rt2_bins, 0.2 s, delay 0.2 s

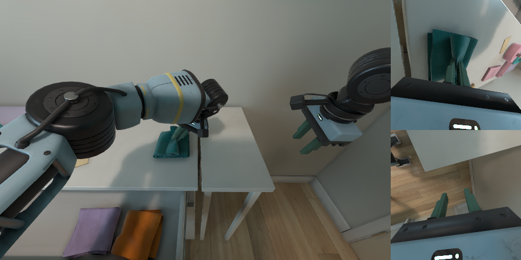R 496 -302 946, 19 0 -98, 98 -2 19, 40. L 594 69 869, 0 57 -82, -1 82 57, 7. Base. Head 0 42. Camera 221 0 1243, 74 0 -67, 0 -100 0

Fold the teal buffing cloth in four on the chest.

0 128 128 128 128 128 128 163 128 128 128 128 128 128 246 128 128 128 128 128
